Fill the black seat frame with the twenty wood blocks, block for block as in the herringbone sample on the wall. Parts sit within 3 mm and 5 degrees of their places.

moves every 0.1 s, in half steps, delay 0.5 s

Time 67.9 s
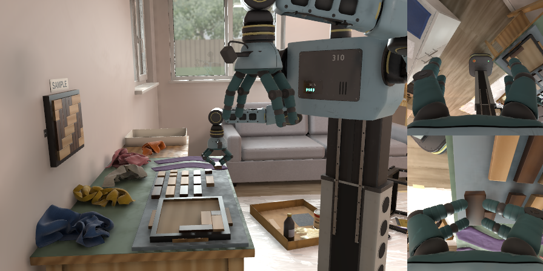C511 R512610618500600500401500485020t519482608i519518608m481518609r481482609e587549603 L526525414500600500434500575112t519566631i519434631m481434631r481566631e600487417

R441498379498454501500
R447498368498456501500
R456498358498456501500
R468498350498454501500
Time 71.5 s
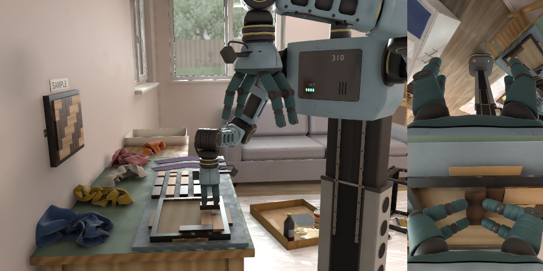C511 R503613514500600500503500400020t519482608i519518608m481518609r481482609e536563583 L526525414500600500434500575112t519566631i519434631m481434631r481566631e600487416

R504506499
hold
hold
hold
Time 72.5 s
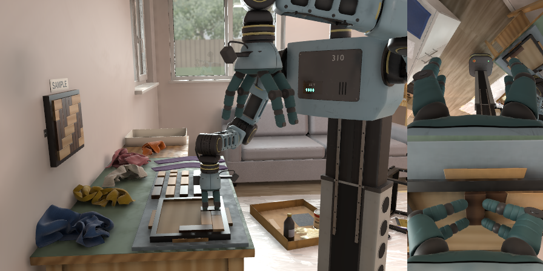C511 R504616514500600500503500400020t519482608i519518608m481518609r481482609e537563583 L526525414500600500434500575112t519566631i519434631m481434631r481566631e600487416

Rr500498500
Rt500499501i500501501
R501494502
R500484504
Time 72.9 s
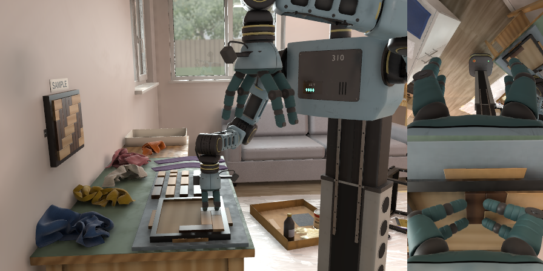C511 R504616514500600500503500400026t519479608i519521608m481521609r481480609e537563583 L526525414500600500434500575112t519566631i519434631m481434631r481566631e600487416

R493472511500502500500
R477466530500508500500
R457468556500514500500
R435478590500522500500e498478548
R423488620501526502500e508472561
R423496644503530501500
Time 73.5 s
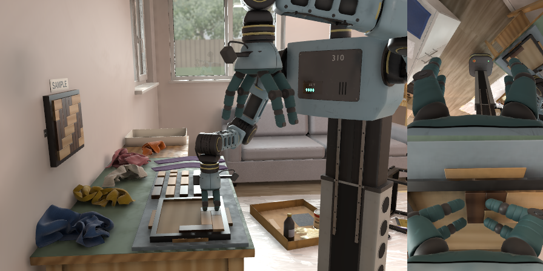C511 R503615514500600499503499400029t519477609i519523609m481522609r481478609e537563583 L526525414500600500434500575112t519566631i519434631m481434631r481566631e600487416

R432498657503532501500
R447498662503532501500
R460498664501532502500
R472498662501532502500
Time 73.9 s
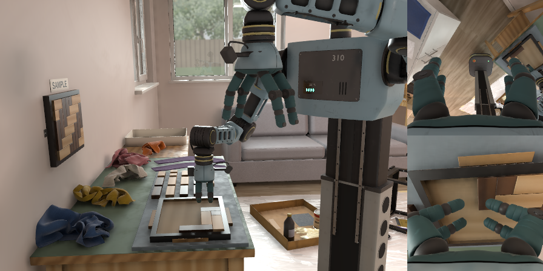C511 R496611523500600499495499400029t519477609i519523609m481522609r481478609e537560590 L526525414500600500434500575112t519566631i519434631m481434631r481566631e600487416

R480498659503532501500e553476545
R472498655503532501500
R460498653503532501500
R452500652503532501500
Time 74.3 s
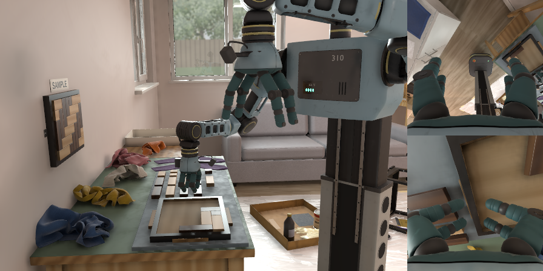C511 R485611548500600499478499403029t519477609i519523609m481522609r481478609e542554602 L525525414500600500434500575112t519566631i519434631m481434631r481566631e600487416

R448500653504532500500
R446502654504532500500
R448506649503532501500
R455512632503528501500
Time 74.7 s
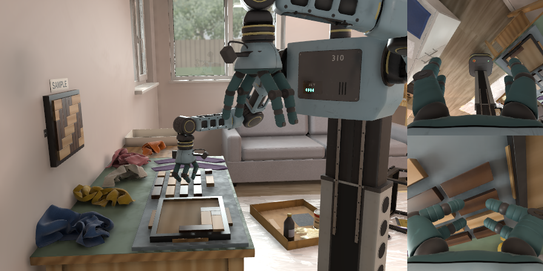C511 R480610573500600499461499408029t519477609i519523609m481522609r481478609e549550609 L526525414500600500434500575112t519566631i519434631m481434631r481566631e600487417

R463516607503524501500
R474514574503516501500
R487510545503510501500
R495506521
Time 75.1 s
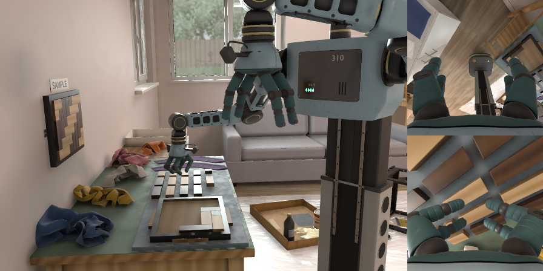C511 R471611597500600499446499416029t519477609i519523609m481522609r481478609e546547611 L525525414500600500434500575112t519566631i519434631m481434631r481566631e600487416

hold
hold
hold
hold
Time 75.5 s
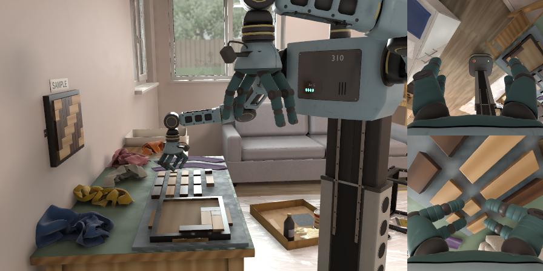C511 R465613614500600499436499423029t519477609i519523609m481522609r481478609e540545610 L525525414500600500434500575112t519566631i519434631m481434631r481566631e600487416

hold
hold
hold
hold
hold
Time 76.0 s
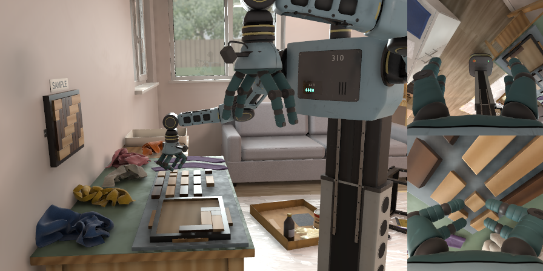C511 R464614616500600500435500424029t519477609i519523609m481522609r481478609e540545610 L525525414500600500434500575112t519566631i519434631m481434631r481566631e600487416

R504498499
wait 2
R504498500500502500500t500501500i500499500m500499500r500501500
R504508500500504500500t500505500i500495500m500495500r500505500
R504518499500506500500
R504528499500506500500t500505500i500495500m500495500r500505500
R504532499t500501499i500498499m500498499r500502499
R504528500t500504498i500494497m500495497r500505497
R504518499t500501499i500498499m500498499r500502499
R504508499t500504499i500495498m500495498r500505498
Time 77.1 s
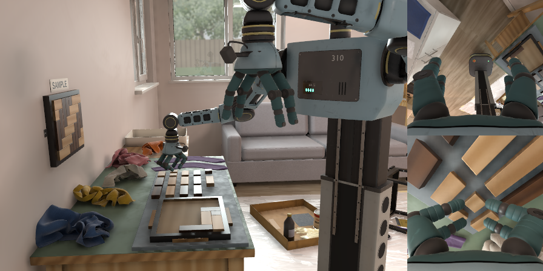C511 R465614616500600500434500425024t519480609i519520609m481520609r481480609e540546610 L525525414500600500434500575112t519566631i519434631m481434631r481566631e600487416

Rt500499501i500501502m500501502r500499502
Rm500502502
hold
hold
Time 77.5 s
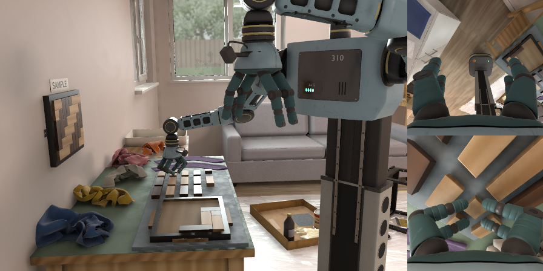C511 R465619616500600500432500427015t519484608i519516608m481515607r481484607e539547608 L525525414500600500434500575112t519566631i519434631m481434631r481566631e600487416

Rt500504500i500495500m500496500r500505500
Rm500495500r500505500
Rt500505500i500495500r500505500
Rt500504500i500495500m500495500r500505500
Rt500504500i500499500m500500501r500500501
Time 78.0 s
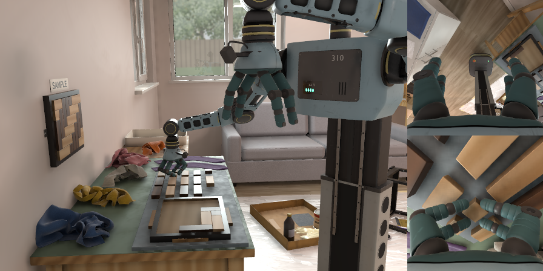C511 R465620615500600500432500427016t519484609i519516609m481516609r481484609e539547608 L525525414500600500434500575112t519566631i519434631m481434631r481566631e600487416

Rt500499500i500499499m500499499r500501499
Rt500502498i500494496m500495496r500505496
Rt500505496i500490493m500491493r500509493
Rt500506496i500490493m500490493r500510493
R503500501
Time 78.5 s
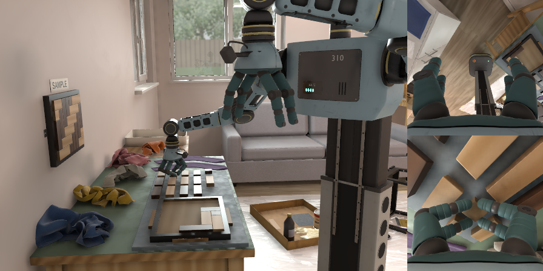C511 R465620615500600500432500427006t519489609i519511610m481512610r481488610e539547608 L525525414500600500434500575112t519566631i519434631m481434631r481566631e600487416

Ri500490492r500510492
Rt500506495r500511492
R502498499t500507495i500488491m500489492r500512491
hold
R502496499
hold
R503494501
R504492500
R504490500
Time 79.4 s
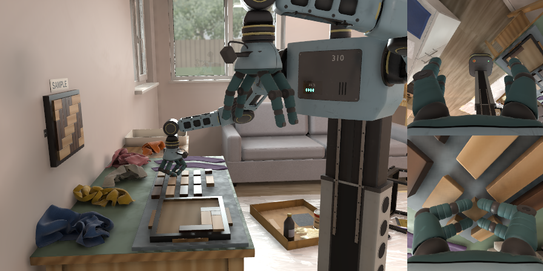C511 R465620615500600500432500427006t519489609i519511609m481512609r481488609e539547608 L525525414500600500434500575112t519566631i519434631m481434631r481566631e600487416

R504484499
R502476499
R502466495
R503458490
R504456471
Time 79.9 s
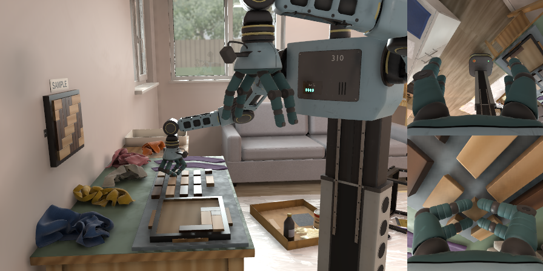C511 R465619616500600500432500427006t519489609i519511609m481512609r481488609e540547609 L525525414500600500434500575112t519566631i519434631m481434631r481566631e600487416

R507458449
R509470420
R511482398
R512492383
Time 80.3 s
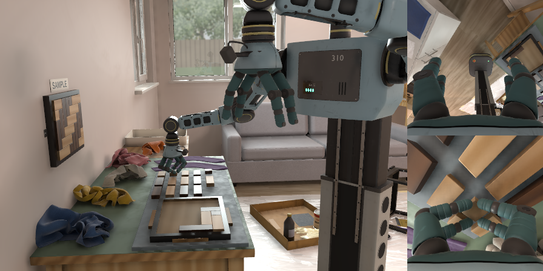C511 R465616615500600500432500427006t519489609i519511609m481512609r481489609e541546610 L525525414500600500434500575112t519566631i519434631m481434631r481566631e600487416

R512496376
R513498374
R513498374
R511498374
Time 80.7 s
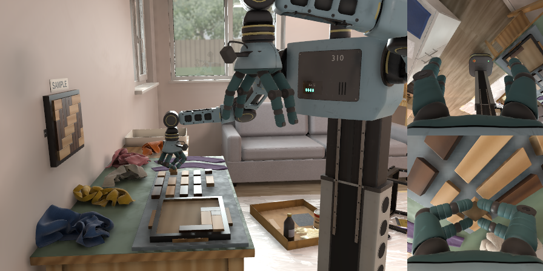C511 R465610609500600501432500427005t519489609i519511609m481512609r481488609e542546610 L525525414500600500434500575112t519566631i519434631m481434631r481566631e600487416

R511498374
R511498374
R513498374
R513498374498502501500
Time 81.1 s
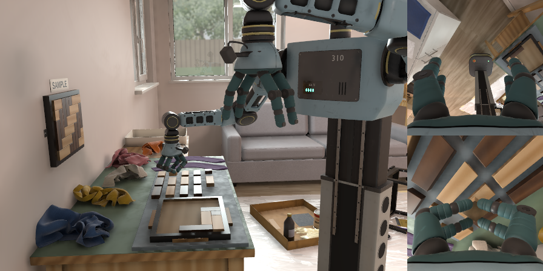C511 R467609587500600501432501427005t519489608i519511609m481512609r481489609e541550606 L525525414500600500434500575112t519566631i519434631m481434631r481566631e600487416

R513498374
R512498376
R512498376
R512498376
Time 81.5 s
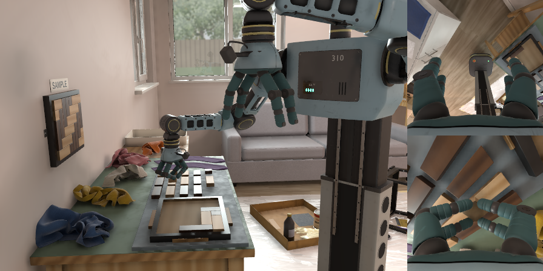C511 R469609567500600501432501427005t519489609i519511610m481512609r481489609e537554600 L525525414500600500434500575112t519566631i519434631m481434631r481566631e600487416

R512496376
R513496374
R513496374
R513496374
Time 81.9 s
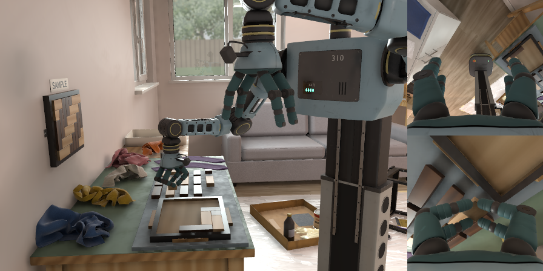C511 R470610549500600501431501427006t519489609i519511610m481512609r481489609e533557593 L525525414500600500434500575112t519566631i519434631m481434631r481566631e600487416

R512498376
R512498376
R512498376
R512496376
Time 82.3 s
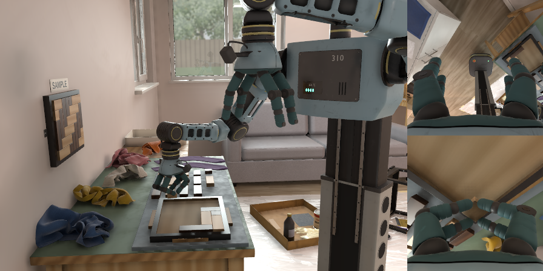C511 R472610527500600501431501427006t519489609i519511610m481512609r481489609e527561577 L525525414500600500434500575112t519566631i519434631m481434631r481566631e600487416

R513496378498500501500
R513504391
R511510409
R507512438
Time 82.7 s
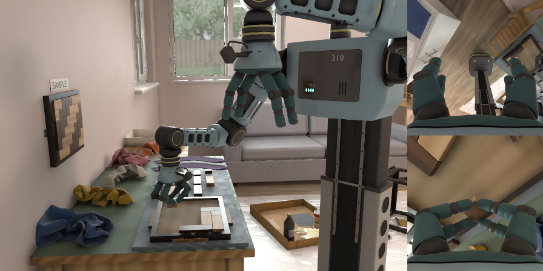C511 R473610507500600501431501427006t519489609i519511610m481512609r481489609e523561562 L525525414500600500434500575112t519566631i519434631m481434631r481566631e600487416

R506510464t500506496m500488491
hold
R502502495
R502500499
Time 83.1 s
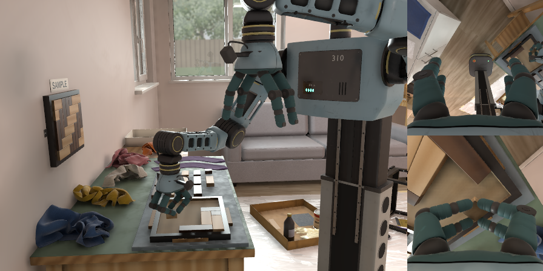C511 R475610490500600501431501427006t519489609i519511610m481512609r481489609e522559550 L525525414500600500434500575112t519566631i519434631m481434631r481566631e601487416

hold
hold
hold
hold
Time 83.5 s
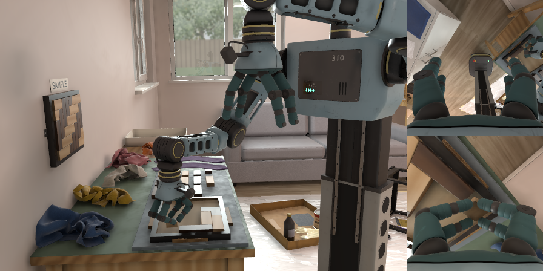C511 R476612481500600501431500427006t519489609i519511610m481512609r481489609e521557543 L526525414500600500434500575112t519566631i519434631m481434631r481566631e601487416

hold
hold
R501498504
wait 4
R503502503
R503504503
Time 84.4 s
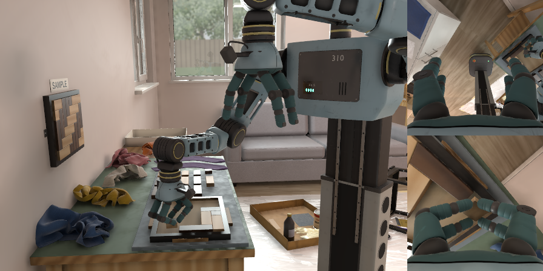C511 R476612481500600500431500427006t519489609i519511610m481512609r481489609e522557543 L526525414500600500434500575112t519566631i519434631m481434631r481566631e601487416

R505508502
R503512503
R504514500500498500500
R503514501
R504512499
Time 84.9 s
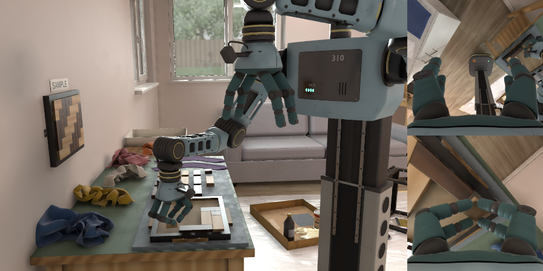C511 R476612481500600500431500427006t519489609i519511610m481512609r481489609e522557543 L526525414500600500434500575112t519566631i519434631m481434631r481566631e601487416

R506510498498500501500
R506508498
R504506500
R503504501
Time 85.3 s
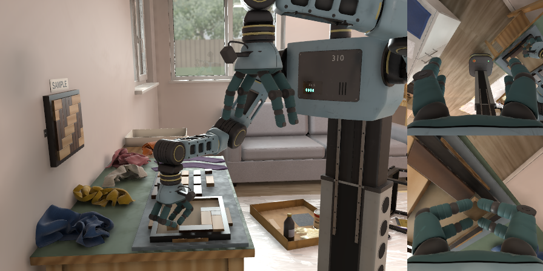C511 R476614482500600500432500427006t519489609i519511610m481512609r481489609e522558543 L526525414500600500434500575112t519566631i519434631m481434631r481566631e601487416

Rm500488490r500511492
R503500501
hold
hold
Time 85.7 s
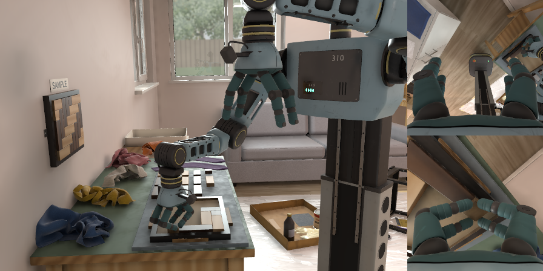C511 R476616481500600500432500427006t519489609i519511610m481512609r481489609e522558543 L526525414500600500434500575112t519566631i519434631m481434631r481566631e601487416

Rt500504497i500491493m500491493r500508494
Rt500501499i500497498m500497498r500502498
Rt500499500i500501500m500501500r500499500
Rt500496500i500504500m500504500r500496500
Rt500494500i500507500m500506500r500494500
